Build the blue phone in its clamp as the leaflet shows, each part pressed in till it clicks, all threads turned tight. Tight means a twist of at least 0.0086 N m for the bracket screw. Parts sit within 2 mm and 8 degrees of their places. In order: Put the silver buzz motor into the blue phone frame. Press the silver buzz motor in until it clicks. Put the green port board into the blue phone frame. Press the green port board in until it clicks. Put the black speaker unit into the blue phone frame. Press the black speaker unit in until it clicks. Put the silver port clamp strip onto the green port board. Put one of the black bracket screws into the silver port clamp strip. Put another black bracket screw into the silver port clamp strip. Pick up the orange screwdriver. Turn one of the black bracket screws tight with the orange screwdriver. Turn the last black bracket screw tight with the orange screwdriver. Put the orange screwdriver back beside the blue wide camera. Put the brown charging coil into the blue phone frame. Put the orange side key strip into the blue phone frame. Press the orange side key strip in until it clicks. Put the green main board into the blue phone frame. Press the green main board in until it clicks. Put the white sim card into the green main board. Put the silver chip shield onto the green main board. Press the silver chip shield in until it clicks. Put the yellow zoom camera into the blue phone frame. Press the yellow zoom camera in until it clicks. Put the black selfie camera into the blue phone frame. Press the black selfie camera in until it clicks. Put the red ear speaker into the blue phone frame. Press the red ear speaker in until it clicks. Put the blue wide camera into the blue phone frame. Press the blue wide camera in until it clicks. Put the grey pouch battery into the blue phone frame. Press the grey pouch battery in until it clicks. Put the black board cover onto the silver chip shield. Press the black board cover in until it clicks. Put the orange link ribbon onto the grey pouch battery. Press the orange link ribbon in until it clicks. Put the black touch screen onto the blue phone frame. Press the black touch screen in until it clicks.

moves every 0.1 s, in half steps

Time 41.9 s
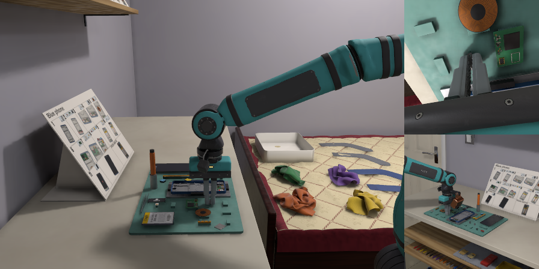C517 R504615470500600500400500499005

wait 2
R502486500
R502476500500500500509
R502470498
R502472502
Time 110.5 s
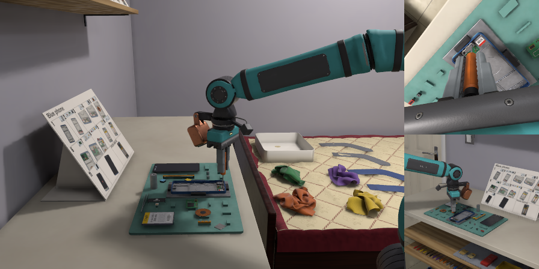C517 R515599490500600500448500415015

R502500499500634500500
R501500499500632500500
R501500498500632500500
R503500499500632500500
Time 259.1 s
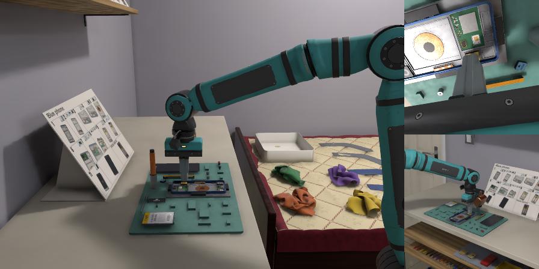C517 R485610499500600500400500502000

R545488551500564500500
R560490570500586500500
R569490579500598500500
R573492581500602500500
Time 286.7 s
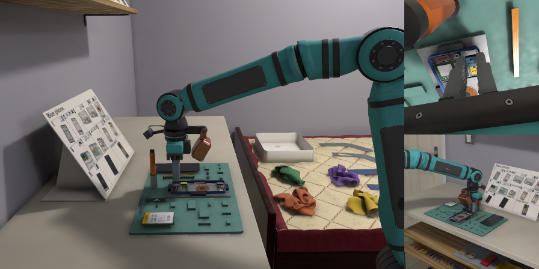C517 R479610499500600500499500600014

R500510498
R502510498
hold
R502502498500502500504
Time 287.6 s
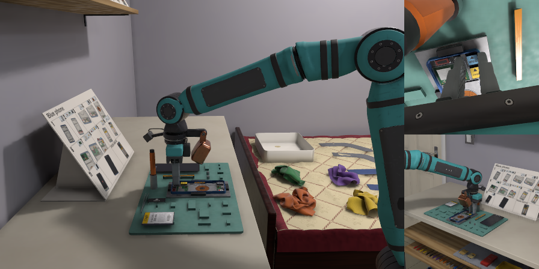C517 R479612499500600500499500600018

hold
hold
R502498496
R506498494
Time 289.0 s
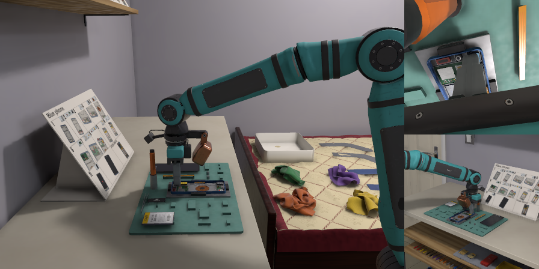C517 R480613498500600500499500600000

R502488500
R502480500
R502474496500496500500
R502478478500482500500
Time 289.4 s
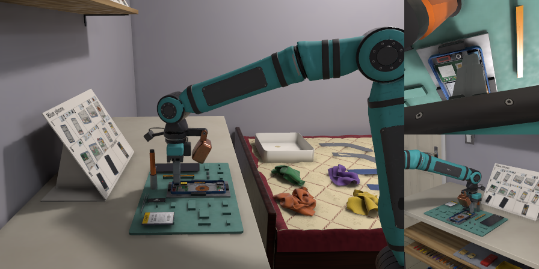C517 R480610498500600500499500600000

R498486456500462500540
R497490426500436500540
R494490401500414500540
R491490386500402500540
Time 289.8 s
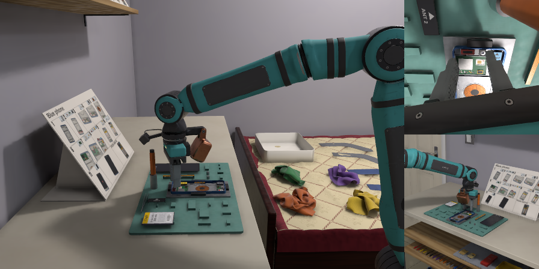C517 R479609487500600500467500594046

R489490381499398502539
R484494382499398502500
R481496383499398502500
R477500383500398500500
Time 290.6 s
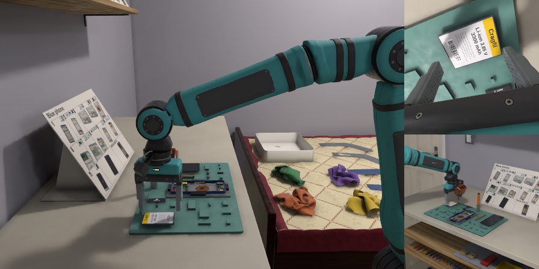C517 R472608449500600501400500506085

hold
hold
hold
hold
R502498500500500500500
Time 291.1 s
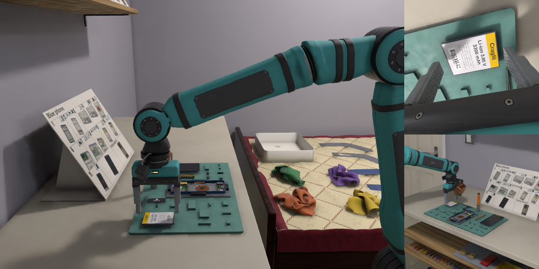C517 R471609447500600500400500499085

R502498502
hold
hold
R502510502
R502522504
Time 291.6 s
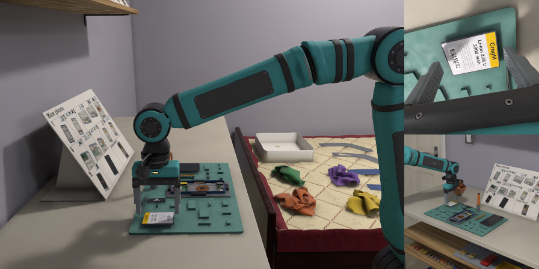C517 R471610447500600500400500499085

R502528504
R502522502
R502512500
hold
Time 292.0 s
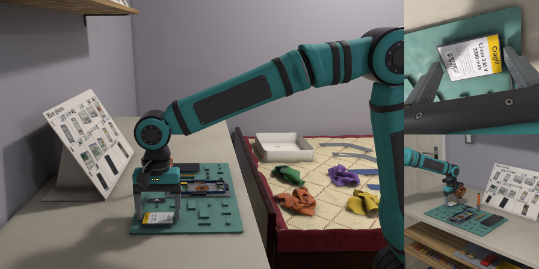C517 R471614448500600500400500499085

hold
R502498500500500502490
hold
hold
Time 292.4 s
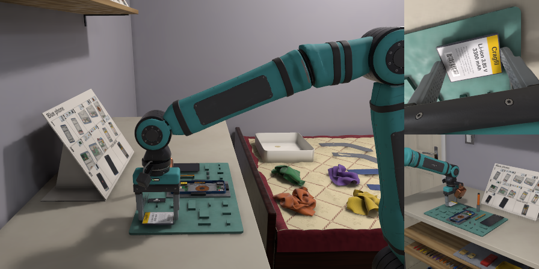C517 R471614448500600500400500499077

hold
R502490500
R502482500
R502476500
R504476502
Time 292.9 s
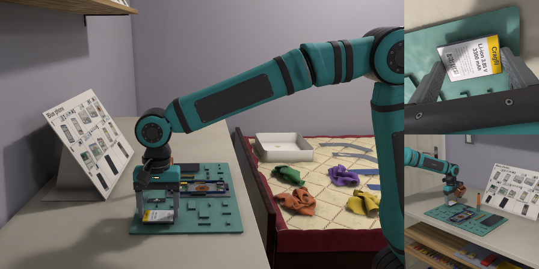C517 R471612448499600500400499499077

R512480516
R524486536
R541488564
R555490585
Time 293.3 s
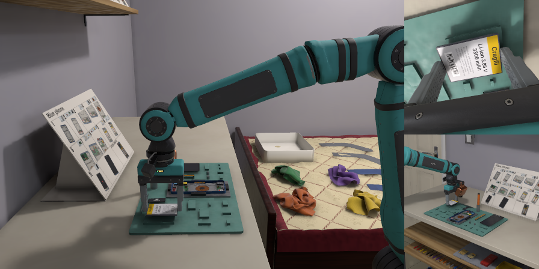C517 R475609453499600500400499499077

R563490599
R565492601
R565494603
R565498603
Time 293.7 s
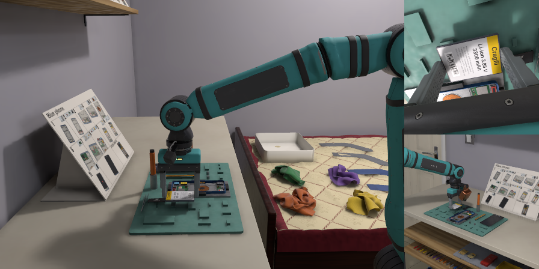C517 R484608468499600499400499499077

R565500603
R563502599
R555502585
R543502564502500498500
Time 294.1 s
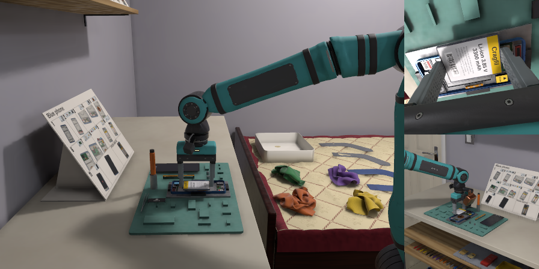C517 R495609486499600499400499499077

R526502538
hold
hold
hold
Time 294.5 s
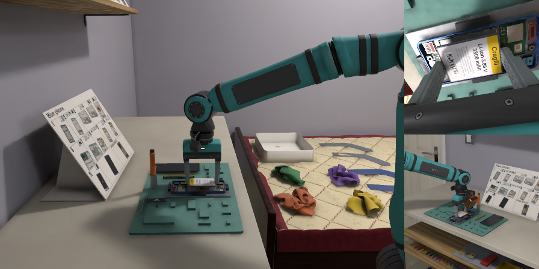C517 R499609492500600500400500499077

hold
hold
R502506498
R502516498
R502518498
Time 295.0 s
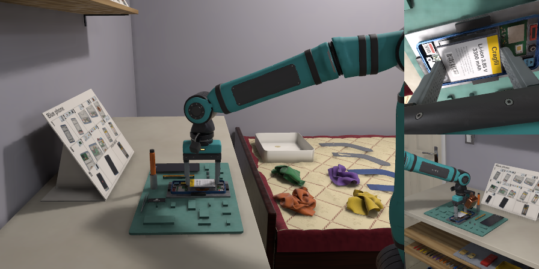C517 R499611492500600500400500499077

R500514498
R500506498
R502502500500500500504
hold
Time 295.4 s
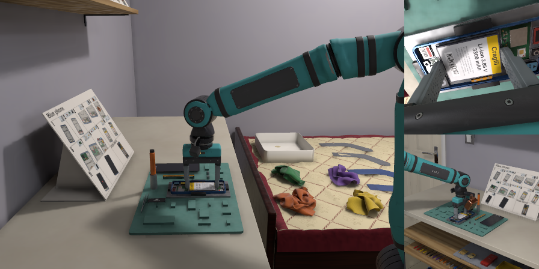C517 R499613492500600500400500499078

R502496500
R500492498
R500488498
hold
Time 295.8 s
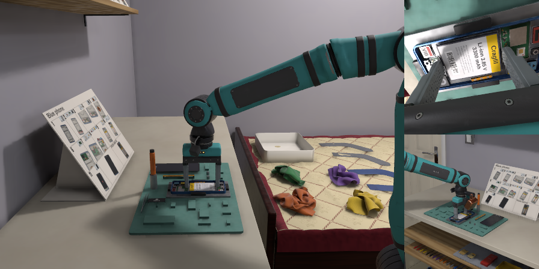C517 R499612492500600500400500499081

hold
hold
R502498500500500500460
R502496500500500500460
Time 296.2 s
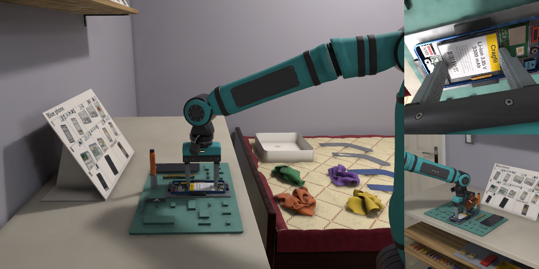C517 R499612492500600500400500499071

R502496500500500500469
hold
R502498498
hold
R502502498
R502506498
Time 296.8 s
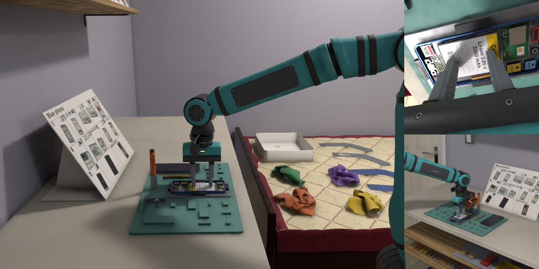C517 R499612492500600500400500499040

R502510498
R502512498
R502514498
R502520498
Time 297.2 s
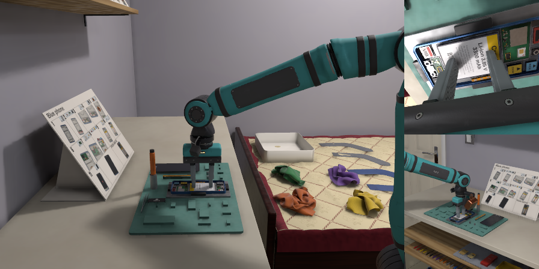C517 R499613492500600500400500499040

R502522498
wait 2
R500504498
R500488498
R502480498
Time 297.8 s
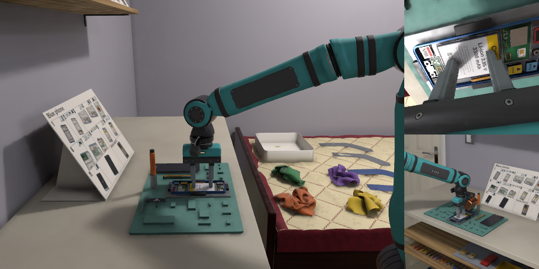C517 R499613492500600500400500499040

R500474498500504502500
R492478492500518502500
R476484486500536500485
R453488475500562500500
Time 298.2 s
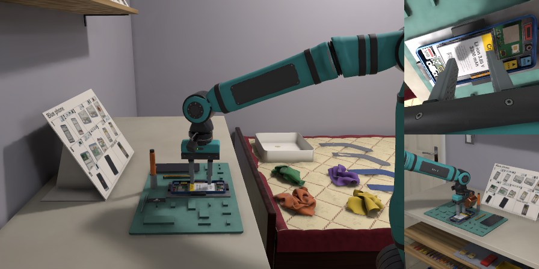C517 R497609491500600500400500508040

R437490467500582500500
R430490462500596500500
R428492460500600500500
R427494461498600501500
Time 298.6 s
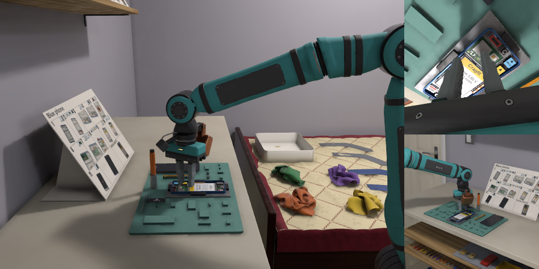C517 R486608485500600500419500558025

R426498462498600501500
R426500461499600501500
R429502461500598500500
R440502468500584500500
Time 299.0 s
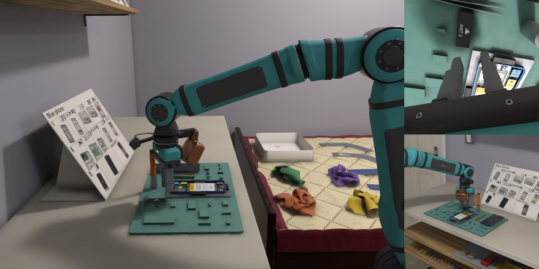C517 R473608478500600500466500594025

R454502475500564500500
R474500486500538502500
hold
hold
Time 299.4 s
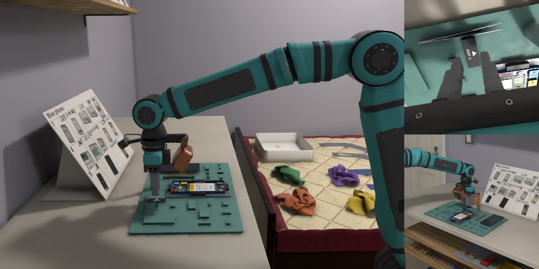C517 R466609475500600500495500600025

hold
R502498498498500500500
hold
hold
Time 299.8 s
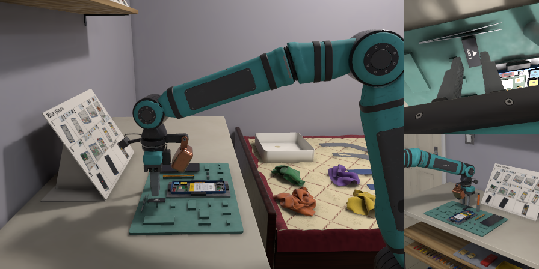C517 R466609475500600500496500600025

R502512500
R502524500
R502532500
R502528500
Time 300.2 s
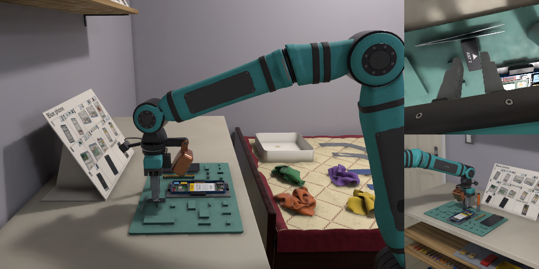C517 R466612475500600499496501600025

R502518500
R502510500
hold
hold
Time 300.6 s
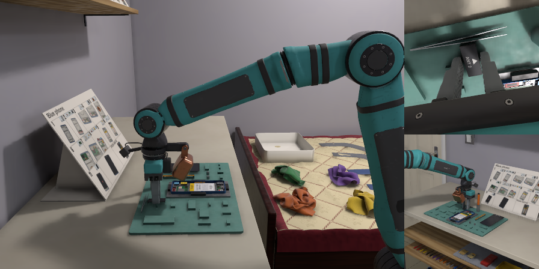C517 R466615475500600500496500600025

R500500500502500500493
hold
hold
hold
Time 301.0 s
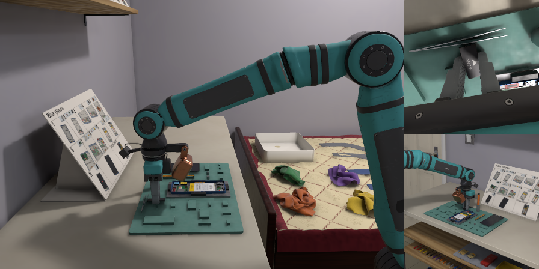C517 R466615475500600500496500600020

R502496498
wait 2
R502498500
hold
R502494500
R502490500
R502480500
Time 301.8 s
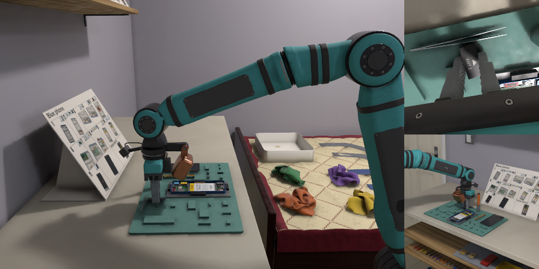C517 R466615475500600500496500600020

R502474500
R502470498
R504474498500498500500
R510480502500484500500
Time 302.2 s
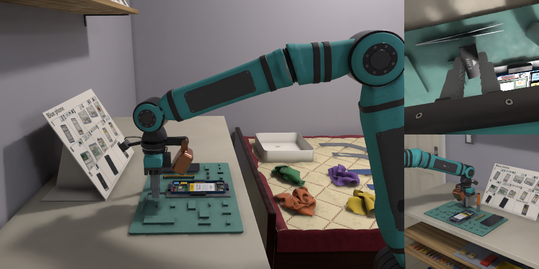C517 R466611475500600500495500600020

R518486507500464500500
R531490512500438500500
R542492516500418500500
R547492519500404500500
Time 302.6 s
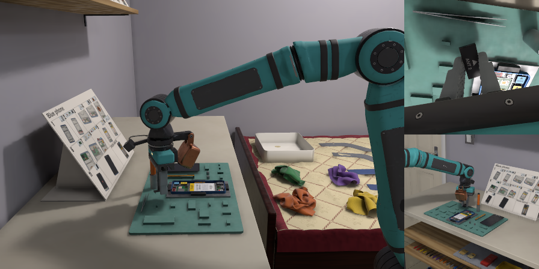C517 R471609477500600500465500593020

R548492525500400500500
R543494529500400500500
R540496534500400500500
R535498538500400500500
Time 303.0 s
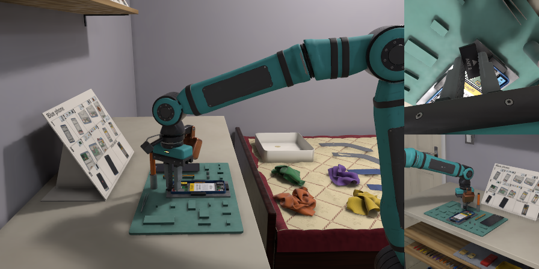C517 R479608483500600499413500550020

R531500542501402502500
R522502536502416499500
R513504529502434499500
R505502517502462500500
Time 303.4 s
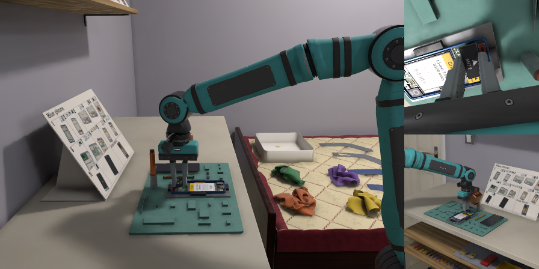C517 R482609489500600500400500503020

R503500508
hold
hold
R502508498500500500500
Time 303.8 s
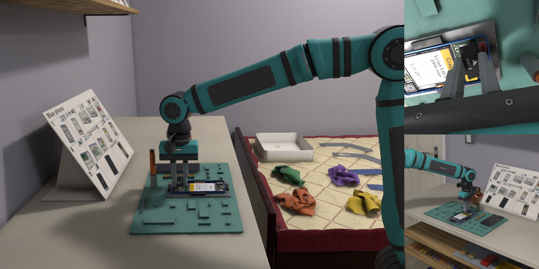C517 R482609489500600500400500500020

R500516498
R500518498
R500514500
hold
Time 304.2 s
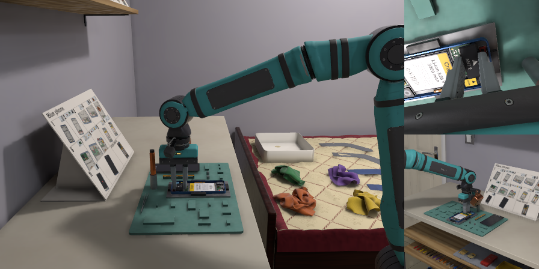C517 R482613489500600500400500499020

R502502500500500500504
hold
hold
R502492498
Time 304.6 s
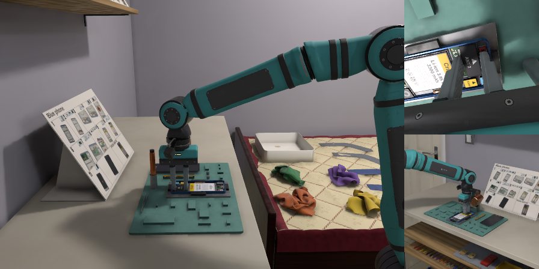C517 R482613490501600500400501499024

R502488498
R502488498
hold
hold
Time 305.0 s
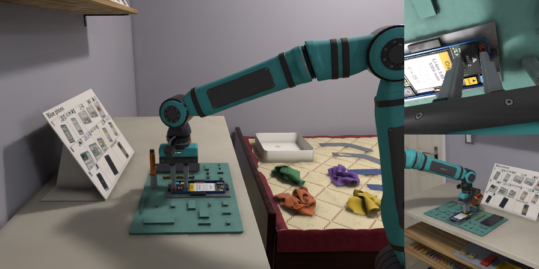C517 R482612489500600500400500499024

R500496500500500500476
hold
hold
hold
R504498498
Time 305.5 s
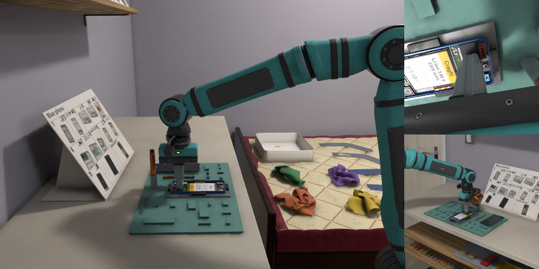C517 R482611490501600500400501499000

R506498498
R506500498
R504504500
R502510500
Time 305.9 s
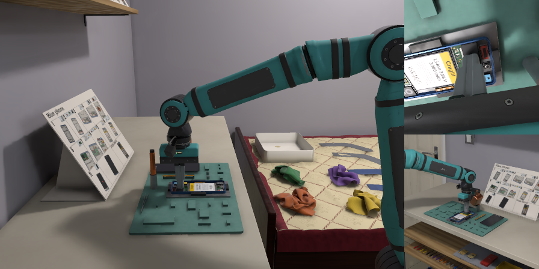C517 R483612489501600500400501499000

R502512500
R502512498
R502516498
R502518498
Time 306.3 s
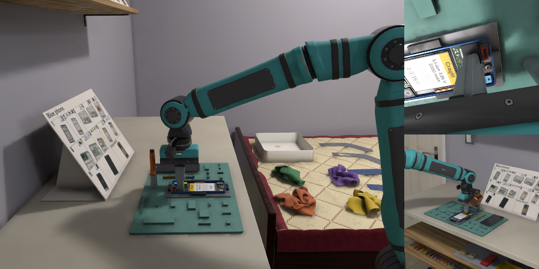C517 R483613489500600500400500499000

hold
hold
R502502500
R502490500
R502480500
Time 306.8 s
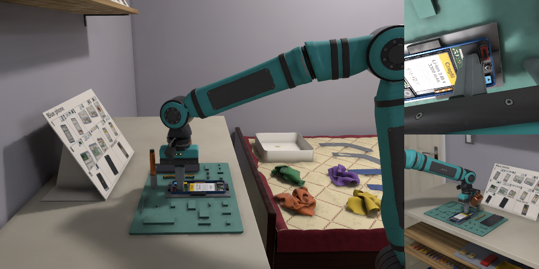C517 R483613489500600500400500499000

R504474502
R516476512
R524482528500500502540
R526486558500500502540
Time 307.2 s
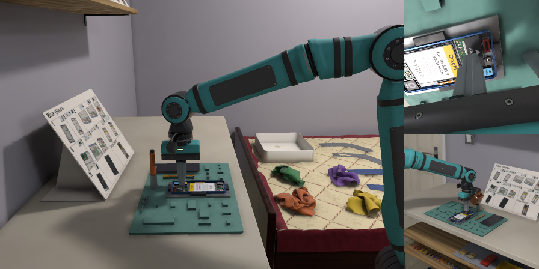C517 R484609491501600500400501499000

R516488584500500500540
R493494598500500500540
R473500596500500500540
R466504580500500500540
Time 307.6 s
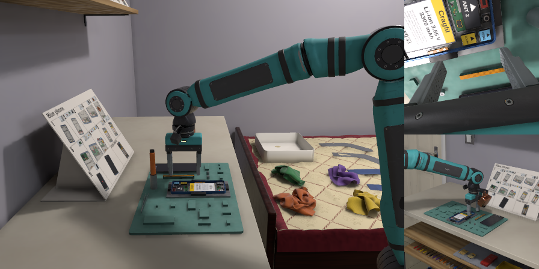C517 R484608507500600499400500499084

R468502560502500500526
R480500532
hold
hold
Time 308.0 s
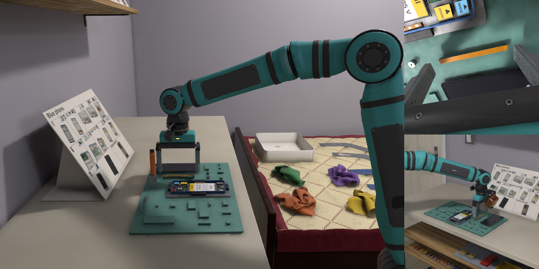C517 R480609515500600500400500499110

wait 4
R500496498
hold
hold
hold
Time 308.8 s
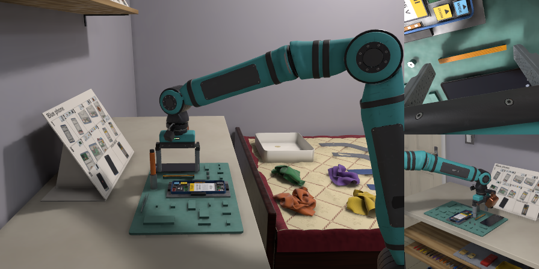C517 R480609515500600500400500499110

R502510498500498500500
R502522498
R502528498
R502522498
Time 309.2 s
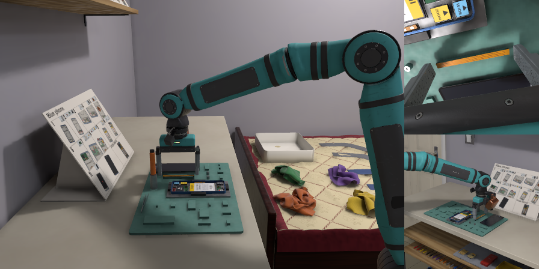C517 R480613515500600500400500498110

R502512498
hold
hold
R502496498500500500492
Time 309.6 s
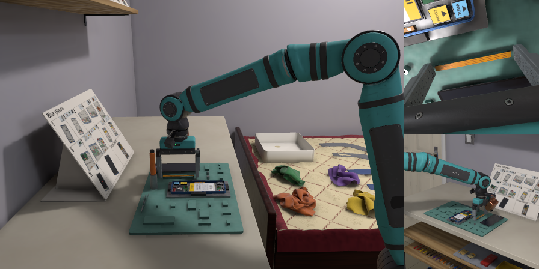C517 R480614515500600500400500498110

hold
hold
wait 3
R502490498
R502482498
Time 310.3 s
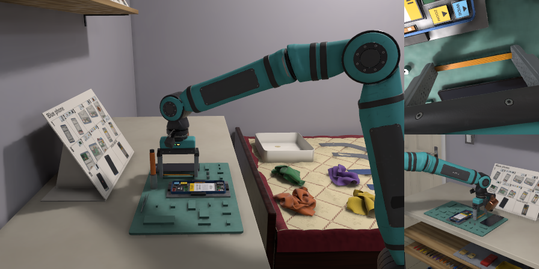C517 R480614515500600500400500498103

R502476498
R502474496
R512478484
R526484468
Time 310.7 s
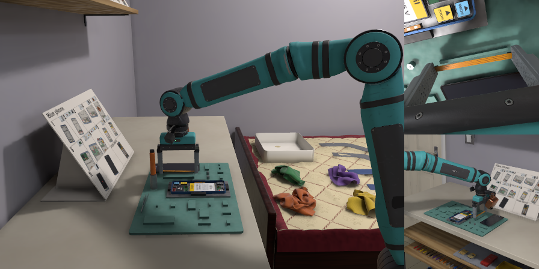C517 R480610514500600500400500499103

R549488447
R563490431
R571492421
R573496421
